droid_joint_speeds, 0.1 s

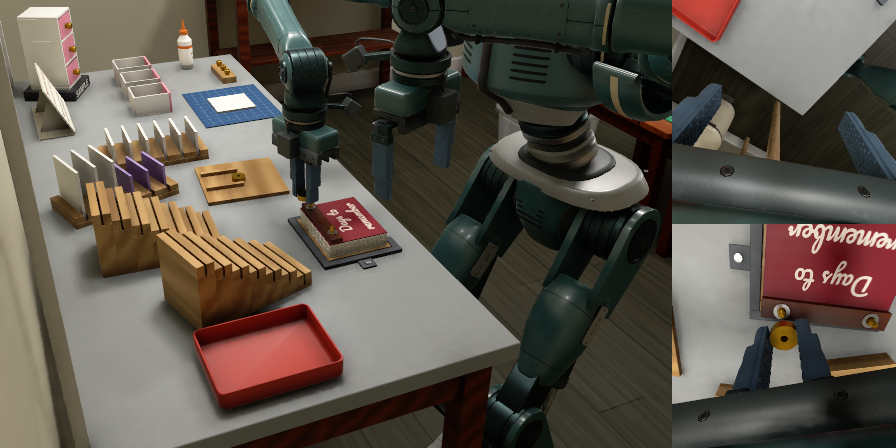R joints 98 39 -109 114 -90 75 -114, 401 -139 875, 1 -1 -100, -13 99 -1, 23. L joints 119 39 -106 104 -68 88 -16, 433 158 1041, 0 1 -100, -98 -22 -1, 110. Torso joints 358. Base. Camera 1005 796 1464, -50 -70 -51, -82 58 0

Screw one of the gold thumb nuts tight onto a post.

[-0.01, 0.02, -0.01, 0.08, -0.04, 0.00, 0.07, 0.87, 0.00, 0.00, 0.00, 0.00, 0.00, 0.00, -0.01, 0.00, 0.000, 0.000, 0.000, 0.00]
